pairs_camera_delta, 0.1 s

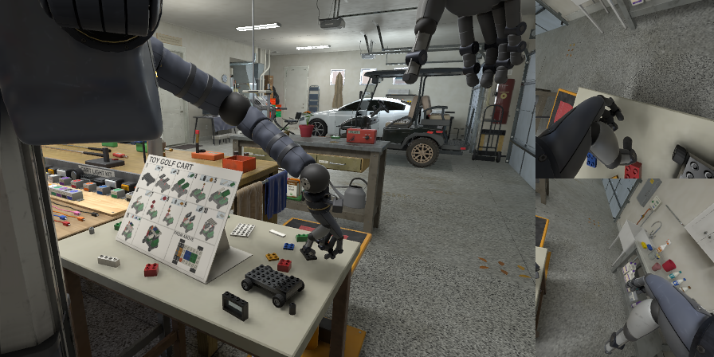R 218 -126 381, -1 97 25, 92 -9 39, 96, tips 15 -12 123, 21 106 124, 4 106 125, -13 107 122, -28 104 102. L 133 211 831, -39 90 17, -86 -30 -42, 19, tips 17 -23 107, 17 -70 108, 6 -43 74, -10 -40 65, -21 -39 59. Base. Camera 458, 1 -97 -25

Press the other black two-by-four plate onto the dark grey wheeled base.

R: position x=+0 y=+0 z=-1 | L: position x=+12 y=+0 z=+37 rotation rx=+4.5 ry=-13.6 rz=-5.3 grip=+1 thumb thumb_x=+0 thumb_y=+0 thumb_z=+0 index index_x=+0 index_y=+0 index_z=+0 middle middle_x=+0 middle_y=+0 middle_z=+0 ring ring_x=+0 ring_y=+0 ring_z=+1 little little_x=+0 little_y=+0 little_z=+0 | base forward=+0 left=+0 turn_left=+0.0
